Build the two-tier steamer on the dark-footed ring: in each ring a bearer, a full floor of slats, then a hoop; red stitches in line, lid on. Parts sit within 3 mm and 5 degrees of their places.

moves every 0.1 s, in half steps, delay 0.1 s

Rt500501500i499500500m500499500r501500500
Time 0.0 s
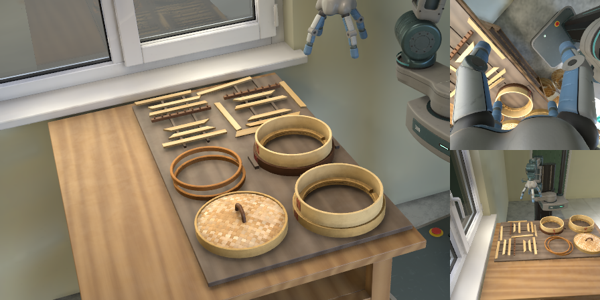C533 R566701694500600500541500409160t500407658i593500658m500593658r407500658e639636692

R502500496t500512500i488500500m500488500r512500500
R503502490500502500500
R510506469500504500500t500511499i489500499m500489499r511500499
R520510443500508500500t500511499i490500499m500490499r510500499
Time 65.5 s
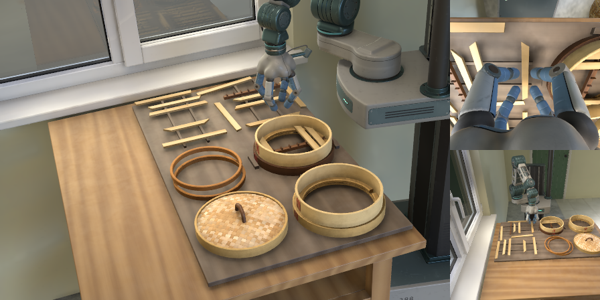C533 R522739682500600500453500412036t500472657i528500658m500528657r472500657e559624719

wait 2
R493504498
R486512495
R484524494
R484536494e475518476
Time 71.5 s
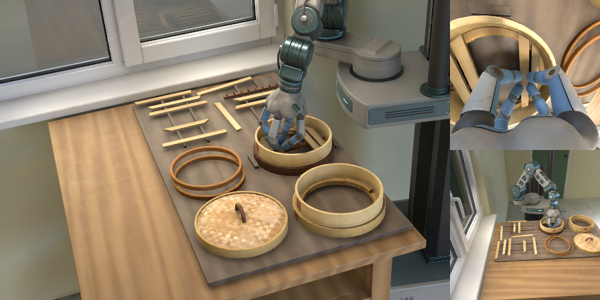C533 R519745636477597493414483548018t500480656i517500655m500517655r481500656e553633689

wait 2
Rt500499500i501500500m500500499r501500499
Rt500495501i506500502m500506501r496500501
Rt500492502i510500503m500510502r492500502
Ri510500502r492500502
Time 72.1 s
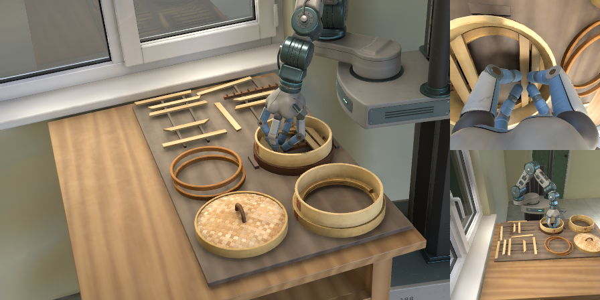C533 R519745636477597493414483548024t500477656i520500656m500520656r479500656e553633689

R500500500500502500500i506500501
hold
hold
R501490502
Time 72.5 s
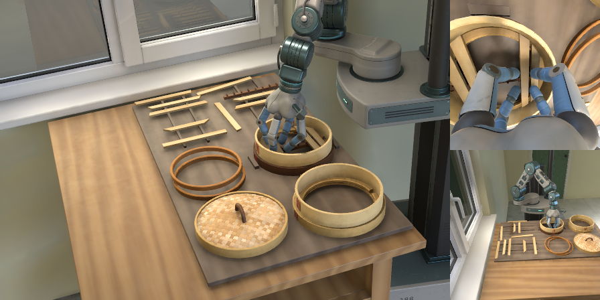C533 R519745636477597493414483548036t500472657i528500657m500527657r473500657e553633689

R501476504500498500500
R492456517502490499500
R478442535504480499500
R454446560505466497500
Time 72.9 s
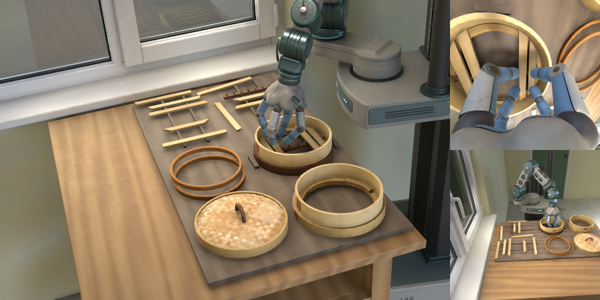C533 R518739638478597493412483544036t500472658i528500657m500527657r472500657e554631692

R432462580507454496500
R415482593509446495500
R407494600509442495500
R403500601509438495500
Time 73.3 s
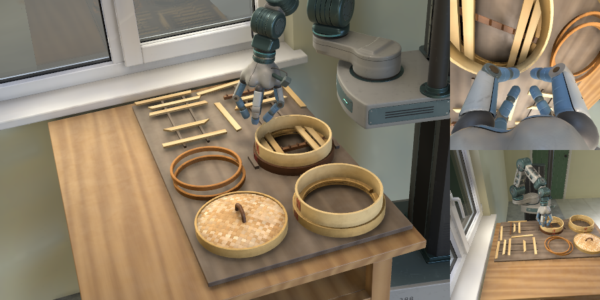C533 R503732655483598491402484510036t500472658i528500657m500527657r472500657e552627706

R403500603509438495500
R405500602509438495500e452522531
R405500600509438495500e446530529
R405500600511438495500
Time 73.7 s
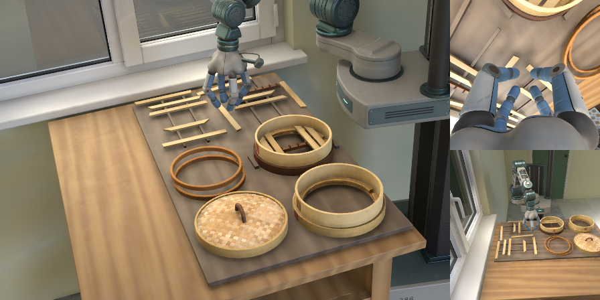C533 R483732677491599492407489465036t500472658i528500657m500527657r472500657e544630714

R405502600511438495500
R406502598510440497500
R410506597510442497500
R421520583508448498500
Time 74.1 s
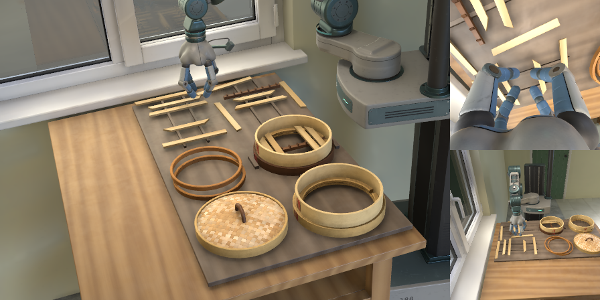C533 R463732699498600496431495428036t500472658i528500657m500527657r472500657e530637719

R435534565508458498500
R459536540506474498500
R480528520504486501500
R493514504
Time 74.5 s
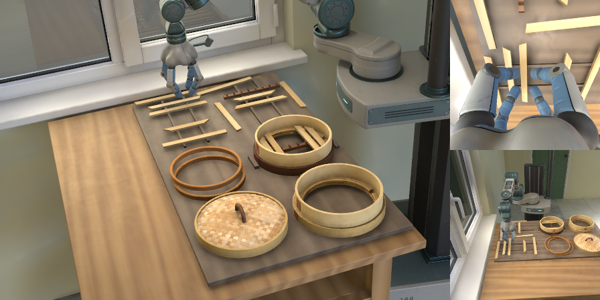C533 R452738712501600499452500412036t500472658i528500657m500527657r472500657e518646721

hold
hold
hold
hold
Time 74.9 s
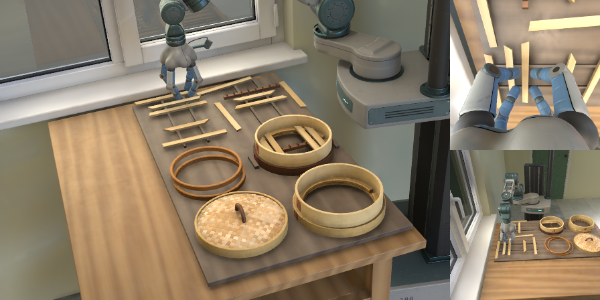C533 R451739712500600500453500412036t500472658i528500657m500527657r472500657e517646721

R493504498
R486512495
R479526491
R474536488
R481542493
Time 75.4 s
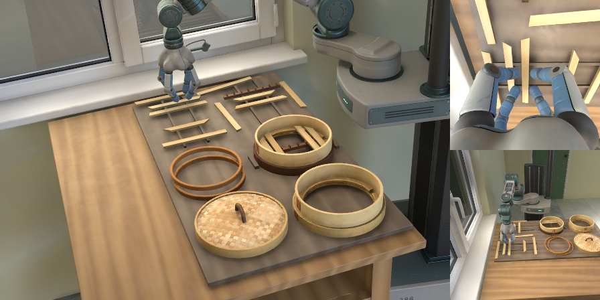C533 R449742711500600500453500412036t500472658i528500657m500527657r472500657e514649720

R491540496
R500528500
R500516500
hold
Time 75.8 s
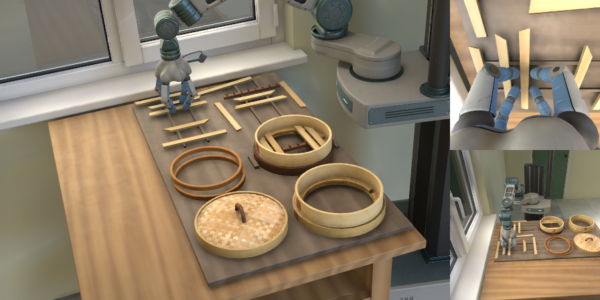C533 R446750710500600500453500412036t500472658i528500657m500527657r472500657e510653719

hold
hold
Rt500505500i495500500m500496500r505500500
hold
Rt500505500i495500500m500496500r505500500
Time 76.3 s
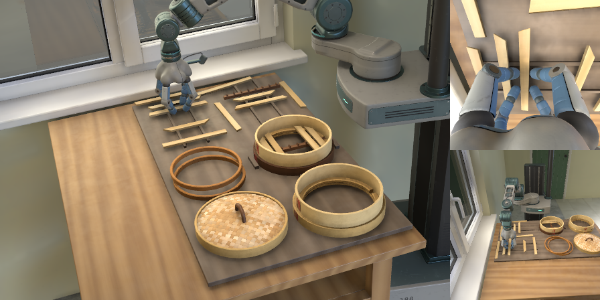C533 R446751710500600500453500412035t500473658i527500657m500527657r473500657e510654719

Rt500505500i495500500m500496500r505500500
Rt500501500i499500500m500500501r501500500
R500502500t500503498i495500497m500496498r505500497
Rt500505497i491500496m500492496r508500496
hold
Ri493500497m500494497r505500498
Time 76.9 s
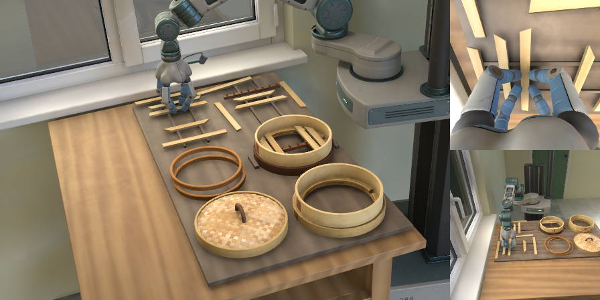C533 R446751710500600500453500412025t500479657i522500657m500522657r479500657e510654719

Rt500503499r505500499
Rt500503499i495500498m500496499r505500498
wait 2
R500496500
R504486499499502498500m500496498e507498504
R514462490500508500500e519482501
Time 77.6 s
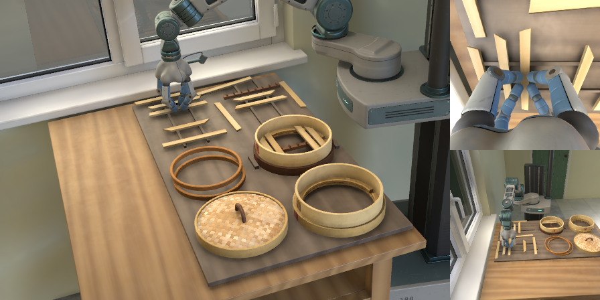C533 R446750710500600500453500412018t500482656i518500656m500519656r482500656e511653719

R529438478502516499500e533462493
R554428454504526499500
R576436436505538497500
R593456423507548494500
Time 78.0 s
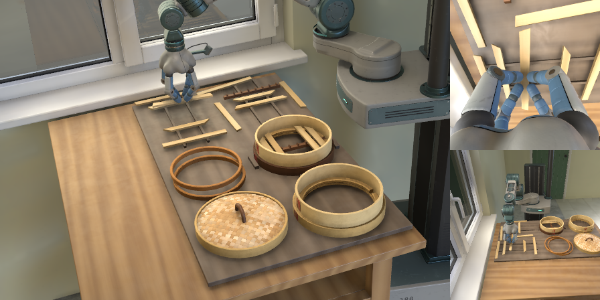C533 R452739705500600501443501418018t500482656i518500656m500519655r482500656e517646717

R600478417507552494500
R603494414507554494500
R606498416507554494500
R606500416507554494500
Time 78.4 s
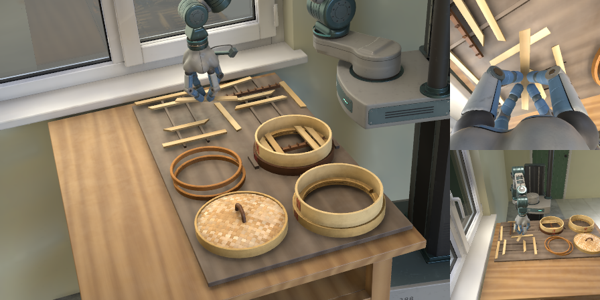C533 R473733688504600505417506444018t500482656i518500656m500519655r482500656e530636710

R603500414507554494500
R603500414507554494500e532490471
R605500414507554494500e530496473
R606502416507554494500e525496470
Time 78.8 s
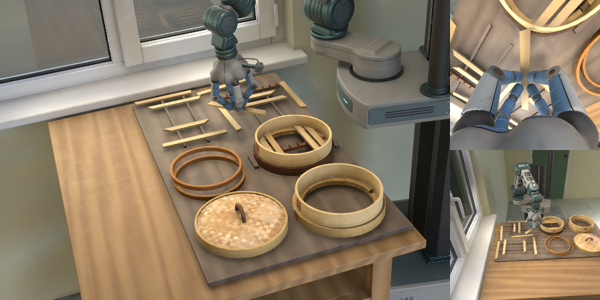C533 R495733670510599508403511481018t500482656i518500656m500519655r482500656e538632704

R603502414507554494500
R603500414507554494500
R601500419505552497500
R587500431505544497500
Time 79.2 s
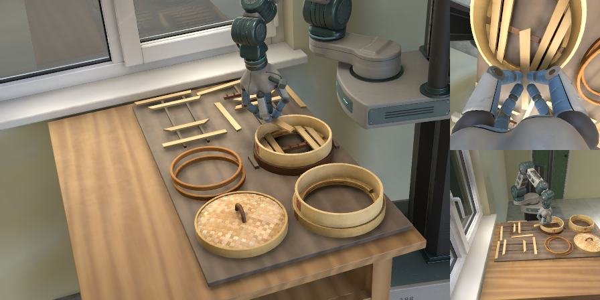C533 R517733652516598508403514520018t500482656i518500656m500519655r482500656e543631697

R568500445503534495500
R542500464501522496500
R522500482499512498500
hold
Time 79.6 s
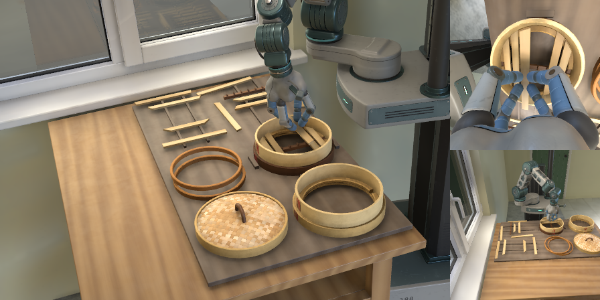C533 R531733641519598507412514545018t500482656i518500656m500519655r482500656e545631691

hold
R500500500
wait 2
R500502500
R500508500
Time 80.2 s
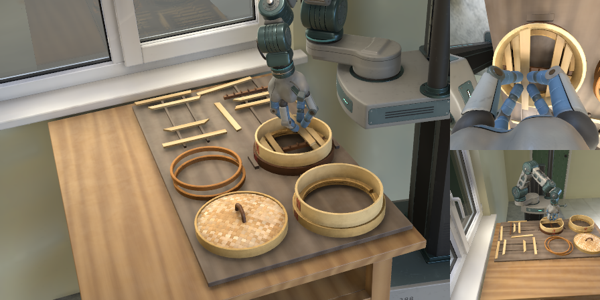C533 R532733640520598506413515546018t500482656i518500656m500519655r482500656e545631691

R500518500500502500500
R502526499
R504534501
R509538504
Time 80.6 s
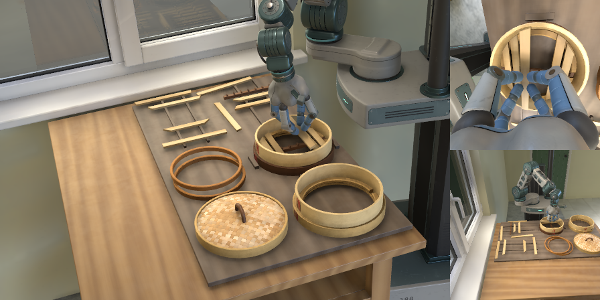C533 R532736640520598506413515547018t500482656i518500656m500519655r482500656e544632689

R509536504
R505530503
R502520499
R500510500
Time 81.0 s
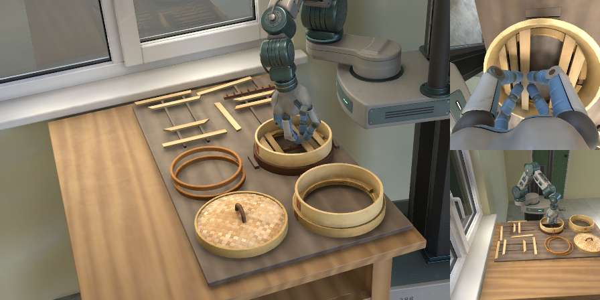C533 R534744640520598506413515547018t500482656i518500656m500519655r482500656e543634686

hold
hold
R500500500t500502499
Rt500499500i499500499m500499499r501500499
Rt500494501i505500501m500505501r495500501
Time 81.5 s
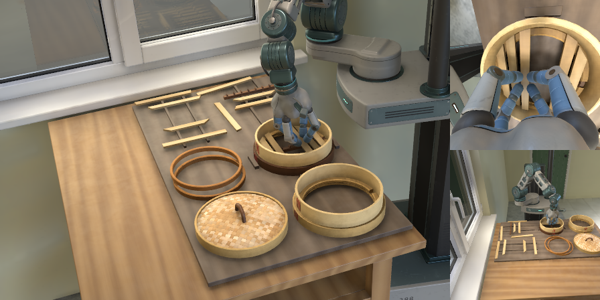C533 R534745640520598506413515547018t500482656i518500656m500519655r482500656e543634686

Rt500491502i509500502m500509502r491500502
Ri509500502m500509502r491500502
hold
Rt500498500
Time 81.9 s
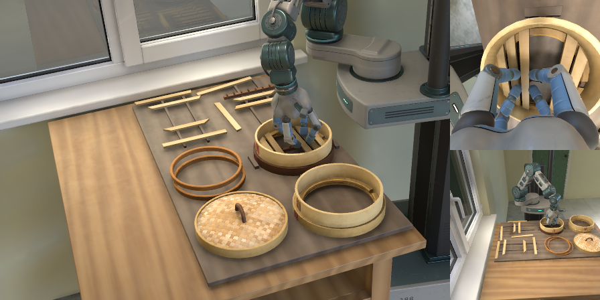C533 R534745640520598506413515547033t500474657i525500657m500525657r475500657e543634686

hold
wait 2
R499490502
R497476505
R498452523501500502500
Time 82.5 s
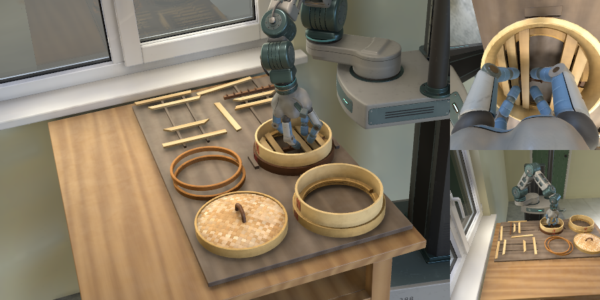C533 R534745640520598506413515547037t500472657i528500658m500528657r472500658e543634686

R498436546
R499438583497500505500
R504454615498500509500
R509476634499500511500
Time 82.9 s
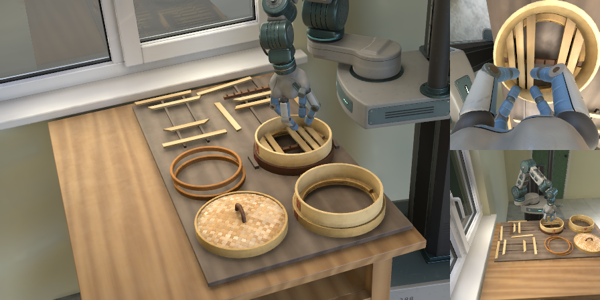C533 R533733650517598505413513547037t500472657i528500658m500528657r472500658e549628699

R511492640499498511500
R510500644498498509500
R510502646498500509500
R510508644499500511500e598498579
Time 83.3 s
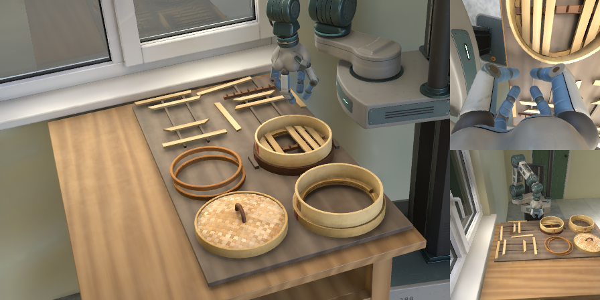C533 R535730679510599502412508546037t500472657i528500658m500528657r472500658e564622723

R511518640499500511500e597502555
R513536625498500509500e571502525
R506550600498500507500e538504504
R503546565501500504500e513508494
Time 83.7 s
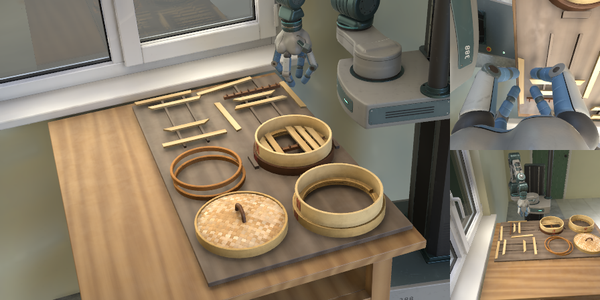C533 R538734708502600500411502546037t500472657i528500658m500528657r472500658e583622736

R503530534501500504500e503508495
R499514513
hold
R500500500
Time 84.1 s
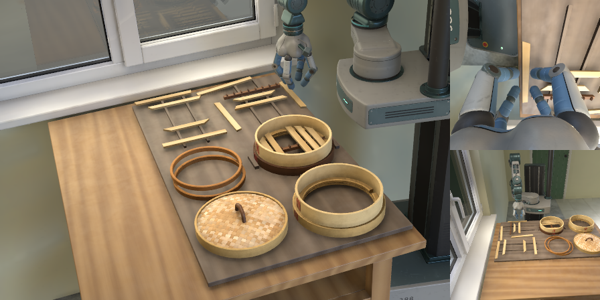C533 R538741717500600500411500546037t500472657i528500658m500528657r472500658e584623735

hold
hold
hold
R498504507
R495512514
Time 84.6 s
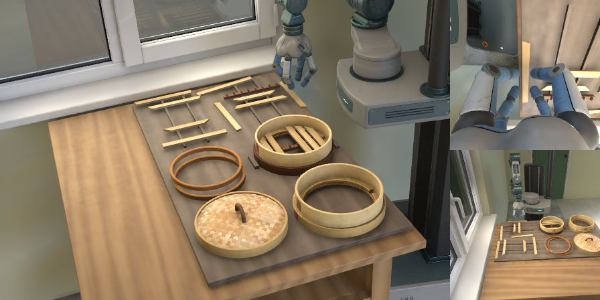C533 R538741717500600500411500546037t500472657i528500658m500528657r472500658e584623735

R492524523500502500500
R489536528
R492542523500502500500
R495540512e473520491
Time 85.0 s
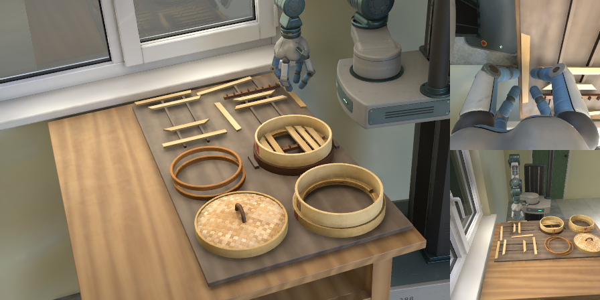C533 R536746722500600500411500547037t500472657i528500658m500528657r472500658e580625734

R499528502
R502516499
hold
hold
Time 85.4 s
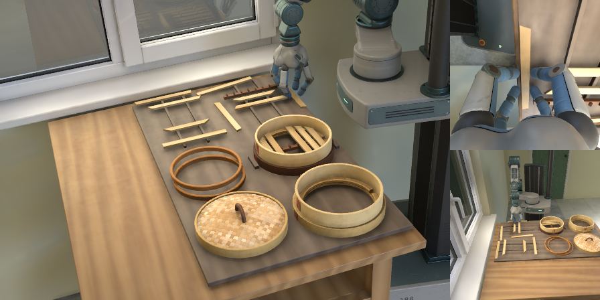C533 R536752723500600500412500547037t500472657i528500658m500528657r472500658e575628733

hold
Rt500505500i495500500m500496500r505500500
hold
Rt500505500i495500500m500496500r505500500
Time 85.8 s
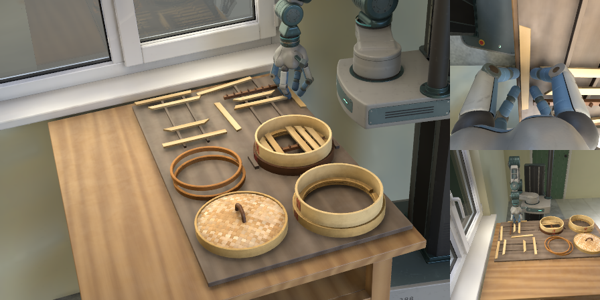C533 R536753723500600500412500547035t500473657i527500657m500527657r473500658e575628733

Rt500505500i495500500m500496500r505500500
Rt500501500i500500499m500496500r505500500
Rt500501499i498500499m500499499r502500499
Rt500504498i493500497m500495498r506500497
R500502500t500506498i491500497m500493497r508500496
Rm500493497
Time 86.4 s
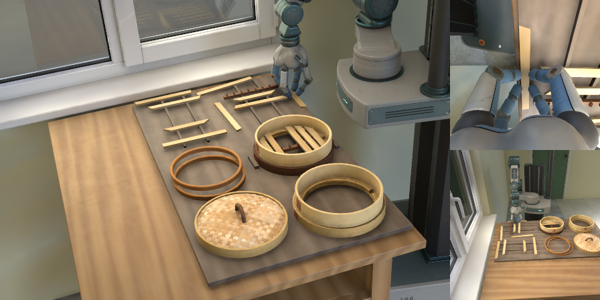C533 R536753723500600500412500547026t500478657i522500657m500523657r478500658e575628733

Rt500503499
Rt500503499i494500498m500495498r506500498
Rm500495498
Ri494500497
R500500500r506500497
R500494500
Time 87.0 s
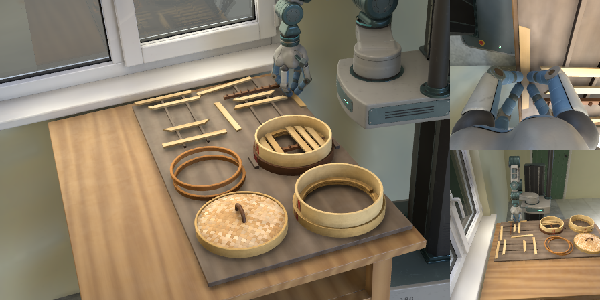C533 R536752723500600500412500547018t500482656i518500656m500519656r482500656e575628733

R500474500
R500448500
R499430490
R497426474501500502500
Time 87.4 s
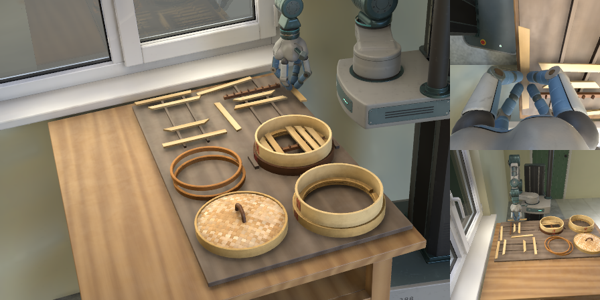C533 R536745723500600500412500547018t500482656i518500656m500519656r482500656e580625734

R494438446499500502500
R489460414499500504500
R486480388498500507500
R486494371496500509500
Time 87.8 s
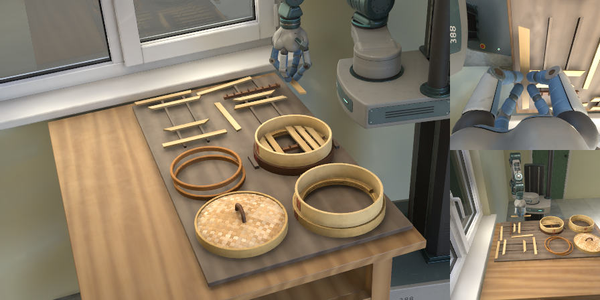C533 R534733709497600499412497547018t500482656i518500656m500519656r482500656e587623735

R487498365496500509500e437502465
R487500365496500509500e424500456
R482502364496500509500e423502444
R487500365496500509500e433508429
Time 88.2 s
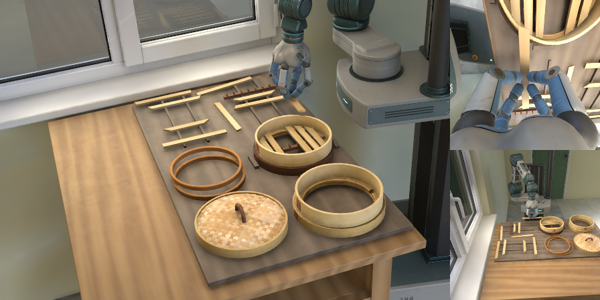C533 R531733681490599497412492548018t500482656i518500656m500519656r482500656e575623728

R487498365496498509500
R487500367496498509500
R488502379496500509500
R489500397496500507500
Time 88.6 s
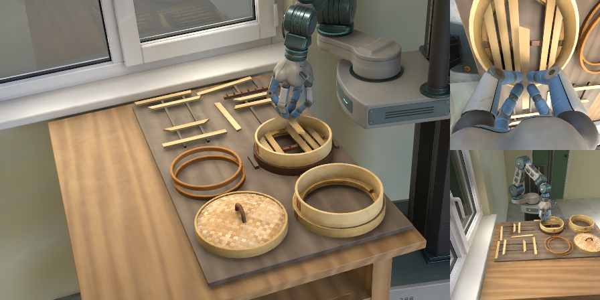C533 R527733652484599496413488547018t500482656i518500656m500519656r482500656e563626711

R493500427
R495500460497498503500
R496500485
R499498496499500502500
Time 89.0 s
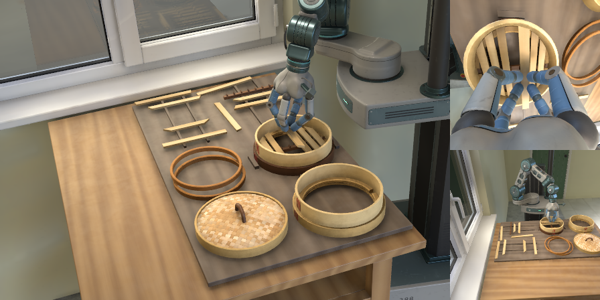C533 R526733639481598494413486547018t500482656i518500656m500519656r482500656e559629699

hold
hold
hold
hold
R500504500
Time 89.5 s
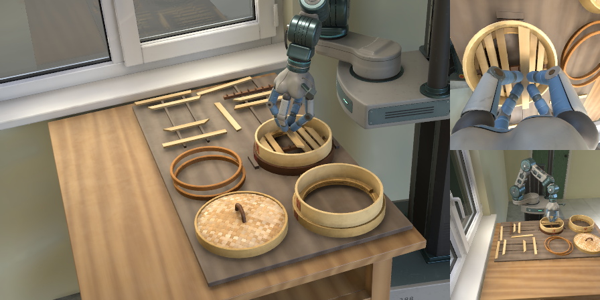C533 R526733639480598494413485548018t500482656i518500656m500519656r482500656e559629699

R502508499
R502516499500502500500
R499526498
R495534497
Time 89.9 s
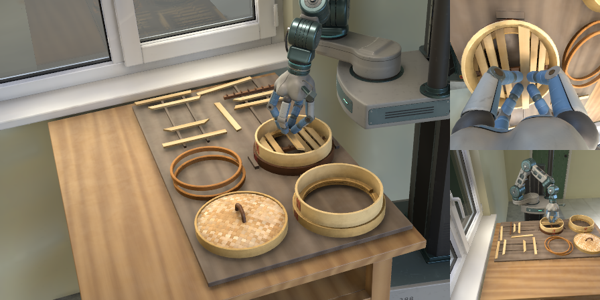C533 R526735639480598494414485548018t500482656i518500656m500519656r482500656e559629698

R491538498
R492536500
R496532499
R498520501
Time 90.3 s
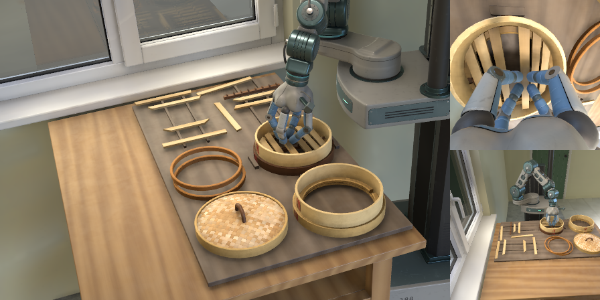C533 R525743638480598494414485548018t500482656i518500656m500519656r482500656e557632693

R500510500
hold
hold
hold
Rt500502499i495500498m500496498r504500498
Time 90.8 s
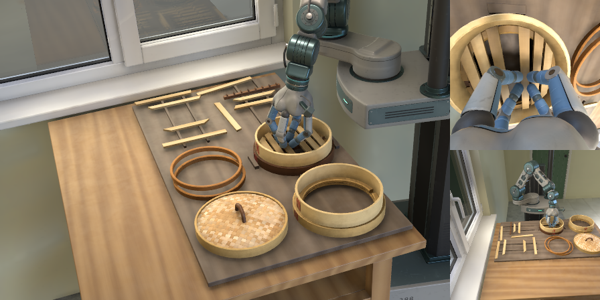C533 R525745638480598494414485548018t500482656i518500656m500519656r482500656e556633691

Rt500497500i501500500m500501500r499500500
Rt500492501i508500501m500507501r492500501
Rt500491502i510500502m500509502r490500502
Rt500493501
Rt500497500
